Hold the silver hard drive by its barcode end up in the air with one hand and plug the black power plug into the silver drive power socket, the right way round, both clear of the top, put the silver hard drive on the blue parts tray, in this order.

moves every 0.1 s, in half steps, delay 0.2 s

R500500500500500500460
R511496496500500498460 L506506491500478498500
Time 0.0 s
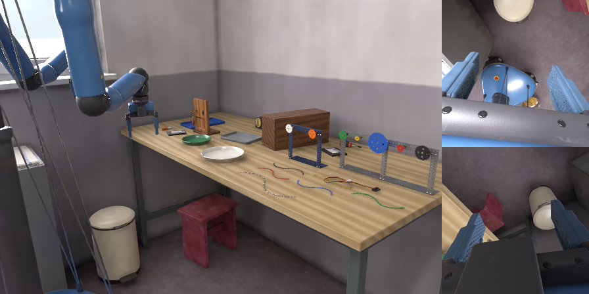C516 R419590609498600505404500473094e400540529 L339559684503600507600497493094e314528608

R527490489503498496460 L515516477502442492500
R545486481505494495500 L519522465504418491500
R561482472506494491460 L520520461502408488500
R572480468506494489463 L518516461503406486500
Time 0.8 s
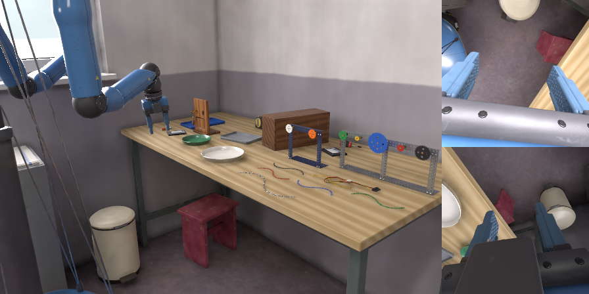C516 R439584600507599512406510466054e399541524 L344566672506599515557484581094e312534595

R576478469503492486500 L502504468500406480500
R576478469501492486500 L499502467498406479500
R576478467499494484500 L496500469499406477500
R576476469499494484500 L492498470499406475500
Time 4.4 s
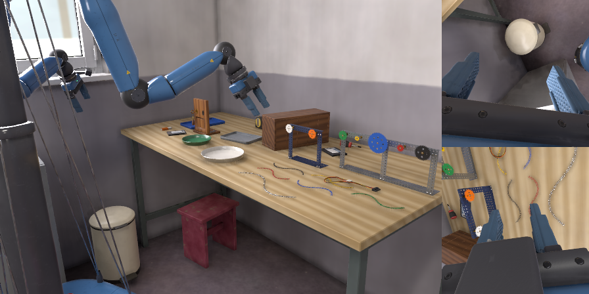C516 R535560561553585496426544448040e432537539 L347564656518590540493542409094e306538562

B537492472
B538492471
B539491471
B540491470
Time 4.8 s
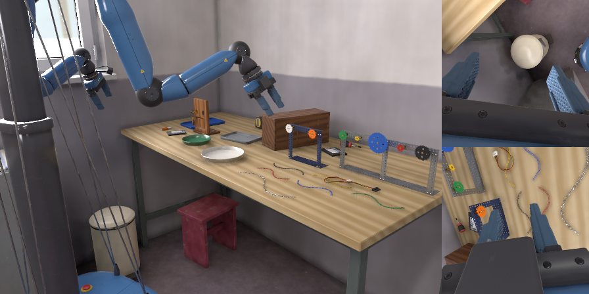C516 R547560558553585492422544455040e442537544 L369564669521590538485542410094e318538578

B541491469
B542491469
B542491469
B541491469
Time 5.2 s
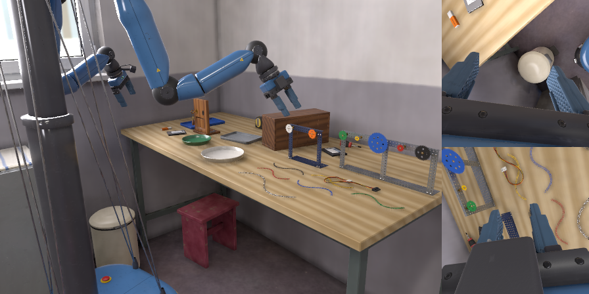C516 R561560553552585487418544462040e455537549 L393564680525590536477542412094e335538595

B540492470
B539492471
B538492471
B537492472
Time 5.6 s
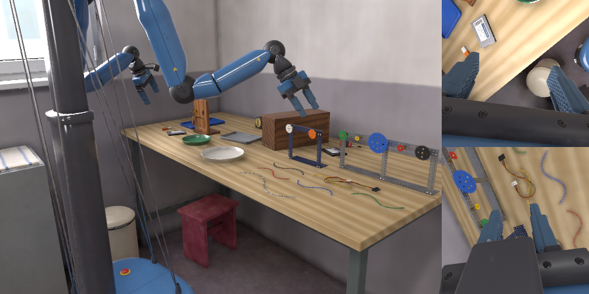C516 R574560547550585482415544470040e468537554 L419564690528590533469541415094e353538610

B536493474
B534493475
B531493476
B528494479
